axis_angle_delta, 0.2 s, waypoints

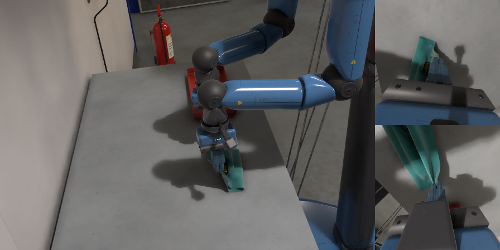R 398 34 74, 0 1 -100, 99 -14 0, 2. L 398 231 75, 0 0 -100, 99 14 0, 2. Base. Camera 452 1141 847, 1 -82 -57, -99 6 -11

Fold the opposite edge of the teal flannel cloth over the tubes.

right position: -1.7 0.0 0.1; rotation: 0.00 0.01 1.00 9.0; gripper: 0.0
left position: -1.7 0.0 0.0; rotation: 0.03 0.01 -1.00 8.8; gripper: 0.0
base: 0.0 0.0 0.0
